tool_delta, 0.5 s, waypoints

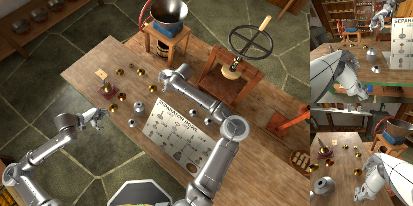R 37 974 554, -33 91 -27, -22 21 95, 38, tips 13 14 127, 16 88 129, 7 47 80, -11 43 71. L -280 1023 344, 47 86 -18, -36 0 -93, 38, tips 13 -14 127, 16 -88 129, 7 -47 80, -11 -43 71. Base. Camera 1155, 0 91 41, 100 0 0

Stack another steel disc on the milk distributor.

R321408505506503480501t500500500i500501501m500500500r500501499 L500500500500500500501t500500500i500500500m500500500r500500500 B500500500
